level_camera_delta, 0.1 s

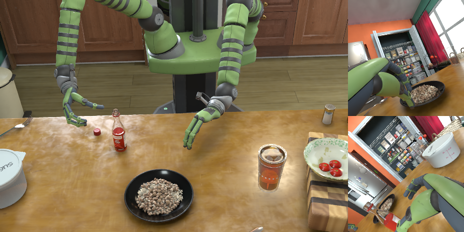R -337 1024 1296, 83 26 -50, -52 1 -86, 86, tips 15 -9 143, 23 91 144, 6 92 143. L 17 1041 1133, -46 69 -56, 24 71 67, 17, tips 15 -25 147, 23 -57 143, 6 -57 143. Camera 1139, -2 63 78, 100 3 0

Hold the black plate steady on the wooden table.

R519516480502495504500t500500499i500500500m500500500 L488517484491501486501t500500500i500500500m500500500
